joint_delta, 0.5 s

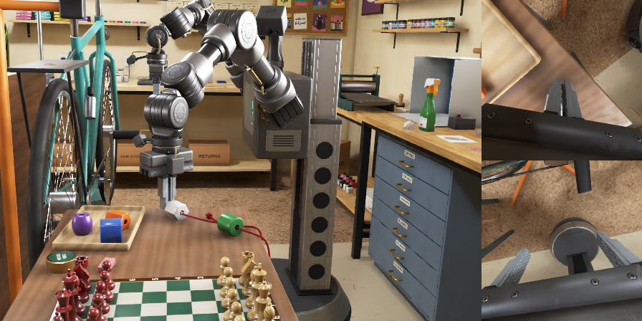R joints 144 -8 -116 86 -58 55 -172, 455 41 177, 0 0 -100, 0 -100 0, 110. L joints -36 144 -39 81 -1 50 -109, 423 700 24, 0 0 -100, -84 -54 0, 5. Torso joints 480. Camera 422 1855 393, -14 -96 -23, -99 13 3

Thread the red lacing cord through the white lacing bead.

R500501500501500499500500 L515515632548354469491495
